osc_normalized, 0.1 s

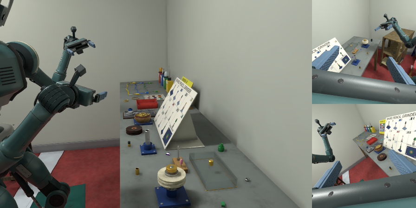R 451 -172 1141, 22 97 -10, 93 -24 -28, 110. L 336 327 1252, 50 -85 -19, -85 -44 -28, 110. Base. Camera 636 -1009 1320, 6 96 -28, 100 -7 -3

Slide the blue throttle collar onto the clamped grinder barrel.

[0.000, 0.000, 0.000, 0.000, 0.000, 0.000, -1.00, 0.000, 0.000, 0.000, 0.000, 0.000, 0.000, -1.00, 0.026, 0.006, 0.000]
